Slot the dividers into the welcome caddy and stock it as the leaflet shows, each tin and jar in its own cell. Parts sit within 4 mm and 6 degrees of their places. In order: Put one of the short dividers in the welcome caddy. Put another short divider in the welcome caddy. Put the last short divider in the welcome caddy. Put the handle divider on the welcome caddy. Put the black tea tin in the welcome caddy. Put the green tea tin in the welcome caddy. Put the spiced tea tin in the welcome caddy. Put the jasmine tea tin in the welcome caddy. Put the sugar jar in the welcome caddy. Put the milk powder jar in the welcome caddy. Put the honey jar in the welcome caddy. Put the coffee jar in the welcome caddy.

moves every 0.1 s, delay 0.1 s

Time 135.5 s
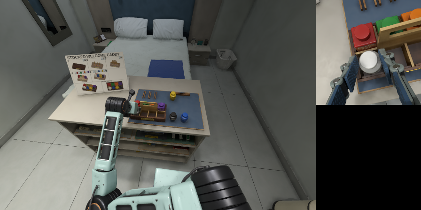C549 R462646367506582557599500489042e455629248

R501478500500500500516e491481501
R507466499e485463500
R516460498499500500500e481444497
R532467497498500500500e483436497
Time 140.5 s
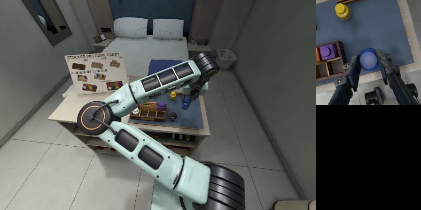C549 R537612359504593537599500489033e458570296

R448492506e483515467
R447497505e485516467
R447500504e488515469
R448500505e490515472
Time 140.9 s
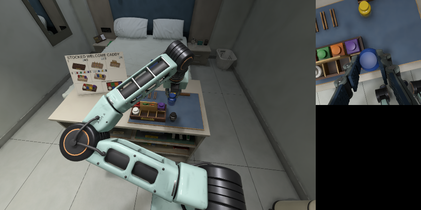C549 R516607361504593537599500489033e451576282

R447500505e493503470
R448501505e494496468
R449507504
R453517505
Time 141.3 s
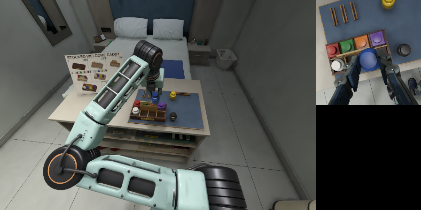C549 R492607363504593536599500489033e447578269

R463531504
R476542502e497529487
R489544501
R498540500
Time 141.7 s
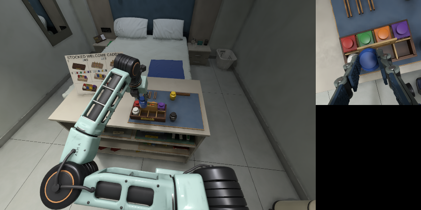C549 R476620365504593537599500489033e446588262

R501530499e500518494
R501519499e501515498
R501509500e500507498
hold
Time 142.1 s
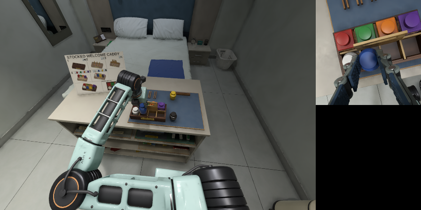C549 R475633365504593537599500489032e446596259

hold
hold
hold
R501501502
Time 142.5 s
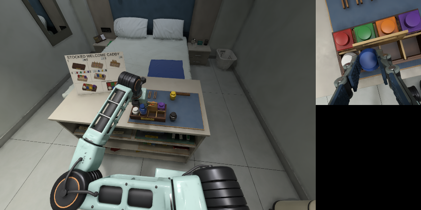C549 R475634365504593537599500489032e446596259

R502503503
R502504503
R501504502501499500500
R500505501
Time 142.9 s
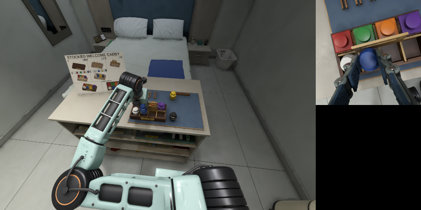C549 R476635366504593537599500489032e446596260

R500505500
R500505500
R500505500
R500505500
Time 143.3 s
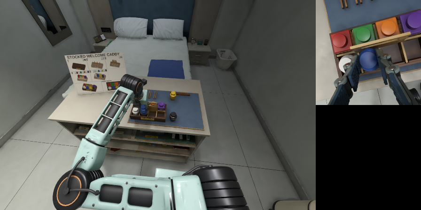C549 R476638366503593537599500490032e446597260

R500505500
R500505500
R500505500
R500504500
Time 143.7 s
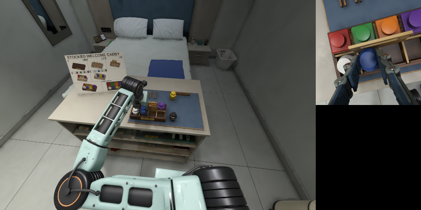C549 R476640366503593538599500490032e446598259

R500505500e501505501
R500505500e501507500
R500505500
R500505499
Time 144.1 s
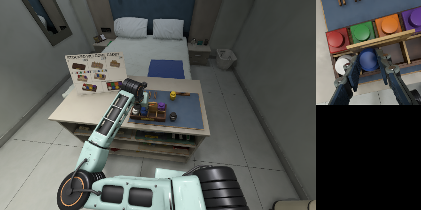C549 R476643366504593538599500490032e446601259

R500505499
R500505500
R500505500
hold
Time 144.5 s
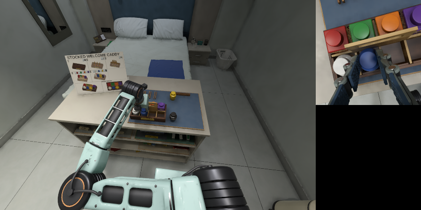C549 R476645366503593537599500490032e447602259

hold
hold
R500500500500500501510
hold
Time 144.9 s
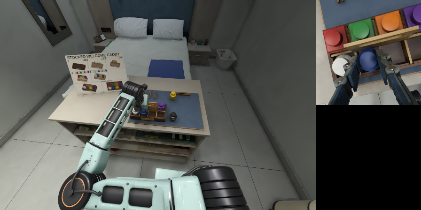C549 R476646366503593538599501490033e447602259

hold
hold
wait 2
R500491500
R501481501
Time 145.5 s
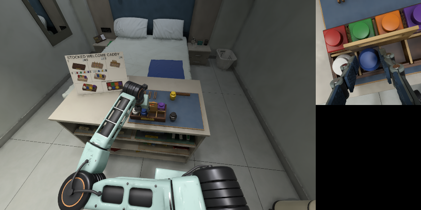C549 R476646366503593538599501490043e447602259

R503469502e499485509
R506462505500500499500
R515463513502500499500
R525469521503501499500
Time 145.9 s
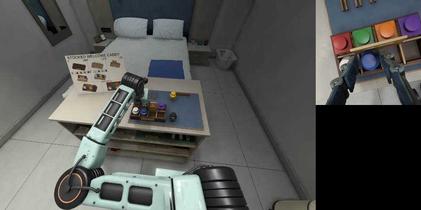C549 R477634367503593538599501490043e446596262

R533483526503501500500e504488531
R537492530504500500516e506494535
R538498531505500499500e507499535
R537500530505500499500e509500533
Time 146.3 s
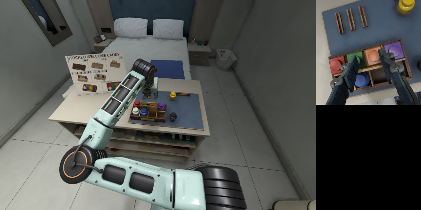C549 R491624378504591542599501489043e448589275

R538500530505500499500e511499534
R539500531505500499500e513499535
R539500531505500499500e515500535
R538502530505500500500
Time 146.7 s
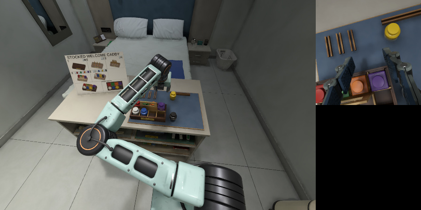C549 R508624392505588548599500489059e453588291

R537507530505500500500
R533514527505500499500
R523523518
R513528510502501499500e507520509
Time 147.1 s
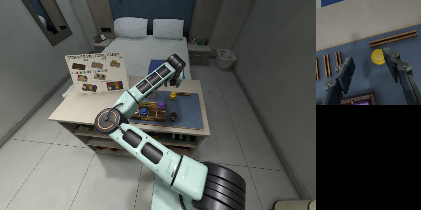C549 R524627405505584553599500490059e461588305

R505524505502501500500
R501517501
R500508499
R500503500
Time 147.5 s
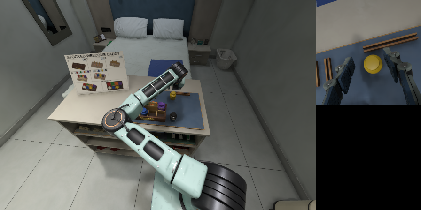C549 R528637407506583555599501489059e462594307

hold
hold
R500508499500500500489
R501515499
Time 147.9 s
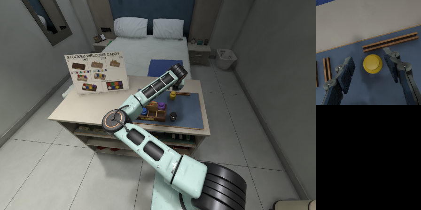C549 R528637408506583555599500489059e462594307

R501518500
R500517500e501511499
R500515500e501511499
R500511500
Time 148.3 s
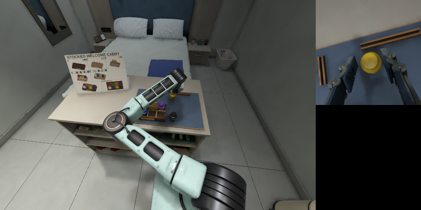C549 R528645407506583555599501489048e462598307

R500505500
hold
hold
R500501500500500500460
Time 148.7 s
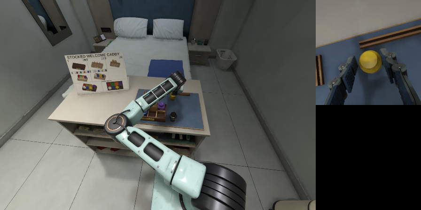C549 R528648407506583555599500489048e462600306

R500500500500500500460
R500500500500500500460
R500500500500500500465
hold
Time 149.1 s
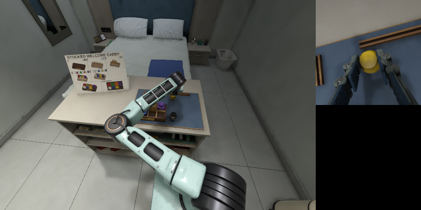C549 R528648407506583555599500489033e462600306

hold
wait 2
R500491500
R500479500
R500465500e500482503
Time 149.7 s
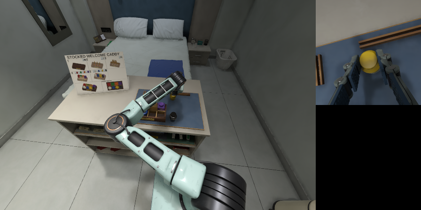C549 R528646407506583555599500489032e462599306

R500455500e501478504
R500449500e502473505
R499448499
R496449496e500473499
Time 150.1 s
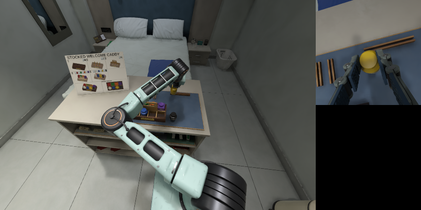C549 R528628407506583555599500489032e463590308

R491451489e498477495
R481462479
R473474470
R469486465
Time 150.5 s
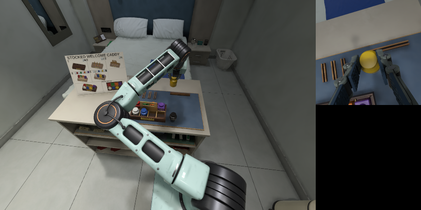C549 R523609402506583555599501489032e460580304

R468494462e479508460
R467499461e480513457
R466501461e483514456
R466502460499499500500e485514453
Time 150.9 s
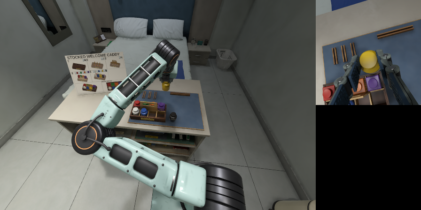C549 R510605386506583556599501489032e451582286

R467504461e488516453
R469514464e492522454
R473526468e495529455
R481538478e500534467
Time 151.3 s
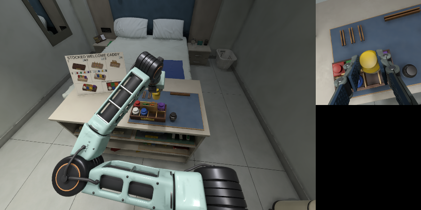C549 R495607369505583556599501489032e446590266

R489545488
R496545495e503524481
R499538498e502507484
R500528499e501502488
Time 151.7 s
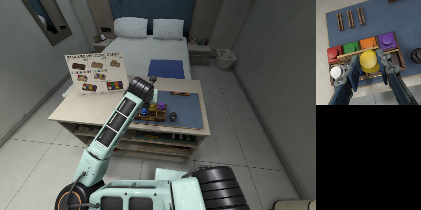C549 R489625362506583556599500489032e447603253

R500518500
R500508500
R500503499
R500500499
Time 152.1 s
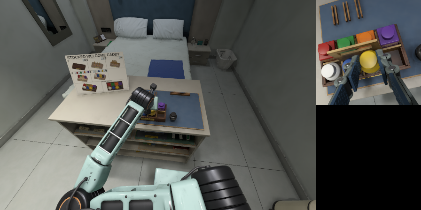C549 R489634362505583555599500490032e447605250

hold
hold
R500501502e499496500
R501503503e499493501
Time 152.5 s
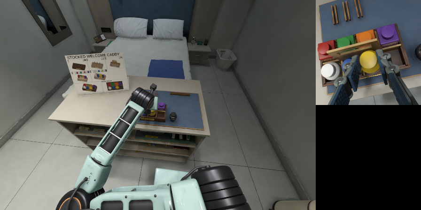C549 R489634362505583555599500490032e447605250

R501504503500501500500e498489498
R500504503e498490497
R500504502
R500504501
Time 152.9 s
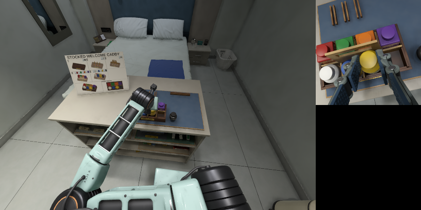C549 R490636364506583555599501489032e447601249

R500505500
R500505500
R500504500
R500504500
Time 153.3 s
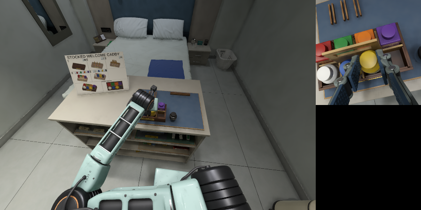C549 R490638364506583555599500489032e447602249

R500505499
R500505499
R500505500
R500505500
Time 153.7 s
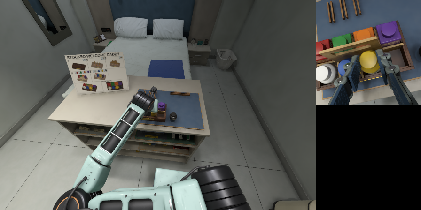C549 R490640364506583555599500489032e447603249

R500505500
R500505500
R500505500
R500504500e501506499
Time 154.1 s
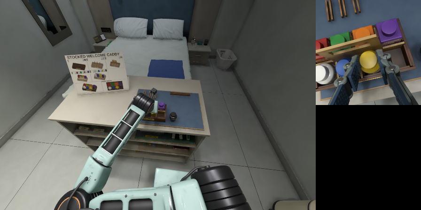C549 R490643364506583555599500489032e447604248

R500504500e502511500
R500505500e503513501
R500505500e502510500
R501504500
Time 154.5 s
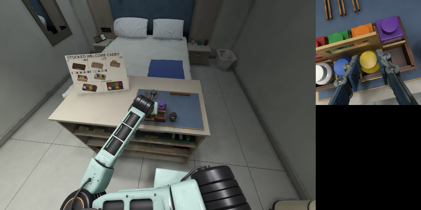C549 R490645364506583555599500489032e448609248

R500502500
hold
R500500499
hold
hold
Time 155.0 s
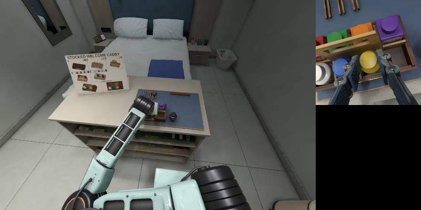C549 R490646364506583555599500489032e448610248

hold
R500500500500500500510
hold
hold
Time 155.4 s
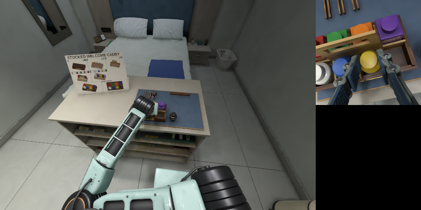C549 R490646364506583555599501489038e448610248

hold
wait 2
R500491500e497485501
R501479500e494469501
R508468499500502500500
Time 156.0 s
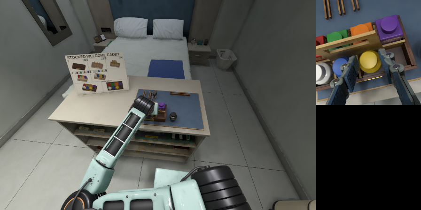C549 R490645364506583555599501489043e448607248

R518464498499503500500
R533473496498505500500
R545487494498508500516e499485524
R551496493498509500500e501492530
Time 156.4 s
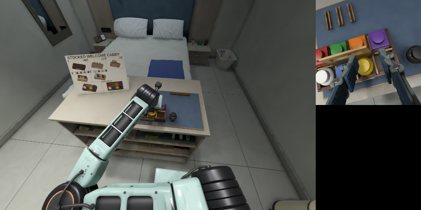C549 R498632363508584554599501484043e446594253

R551501492497509500500e502493533
R544508493498508500500e501495529
R534515495498506500500e502503522
R518518497499504500500
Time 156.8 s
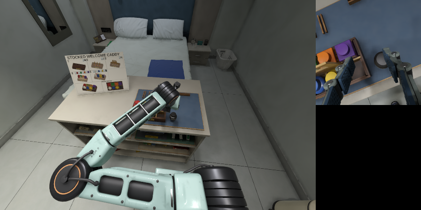C549 R519632359514586549596501472059e446590266

R506516499
R501509500
hold
hold
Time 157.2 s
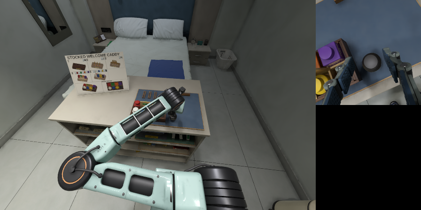C549 R524638359515586548595501469059e447593269

hold
R499508500500500500490
R499516500
R500519499500500499500e501515496
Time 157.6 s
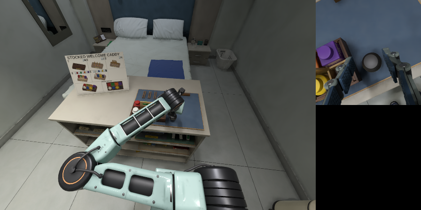C549 R524641359515586548595501469053e447594269

R500518499
R500515500
R500511500
hold
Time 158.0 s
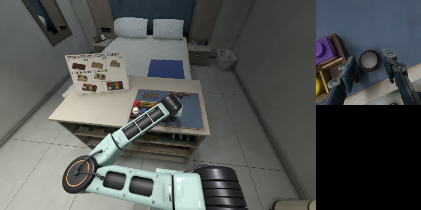C549 R524648359516586548595500469049e447599267

R500501500
hold
R500500500500500500460
R500500500500500500460
R500500500500500500460
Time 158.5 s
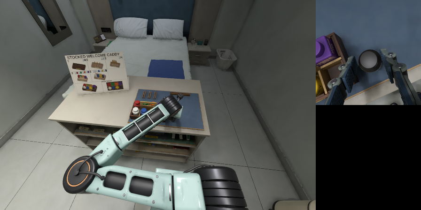C549 R524648359516586548595500469045e447599267

R500500500500500500465
hold
hold
hold
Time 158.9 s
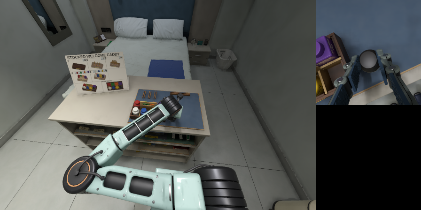C549 R524648359516586548595500469032e447599267

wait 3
R500490500
R499478500e500488504
R496464501500499500500e499481503
R489457503500497500500e500475502
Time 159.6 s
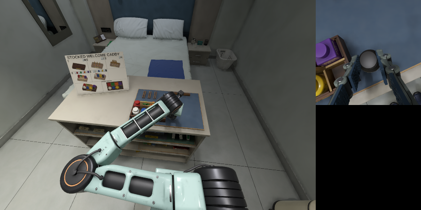C549 R523642358516586548595500469032e447596268

R475463505500492500500e498478493
R462475507500489500500e498487485
R459494508500488501500e497498483
R465510507500489501500e498505486
